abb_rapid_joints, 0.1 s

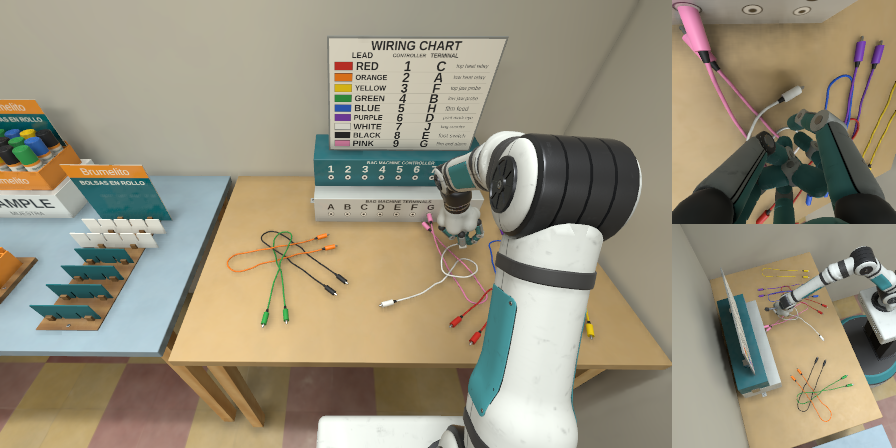R joints 9 29 100 -27 46 160, 616 -167 901, 7 -35 -93, -87 -48 11, 14, tips 0 23 109, 19 -6 146, 12 16 147, 1 -1 127, 21 10 84. Torso joints 608. Base. Head 0 45. Camera 24 186 1557, 71 0 -71, 0 -100 0
MoveAbsJ [8.6,29.2,100.4,-27.4,46.2,160.1], vmax, fine, tool0;
g_MoveTo 14.0;
Set_thumb [0.0,22.6,109.3];
Set_index [19.4,-6.2,146.2];
Set_middle [12.2,16.5,147.1];
Set_ring [1.4,-1.4,127.2];
Set_little [21.4,9.7,84.4];
Set_torso [608.4];
Set_base [0.0,0.0,0.0];
Set_head [0.1,45.0];

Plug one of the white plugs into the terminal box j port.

MoveAbsJ [8.5,30.7,99.3,-27.5,45.8,160.4], vmax, fine, tool0;
g_MoveTo 23.1;
Set_thumb [0.0,27.7,100.4];
Set_index [18.9,-6.2,146.2];
Set_middle [12.0,16.3,147.0];
Set_ring [6.8,-9.1,116.1];
Set_little [20.1,6.8,93.4];
Set_base [0.1,0.0,0.0];
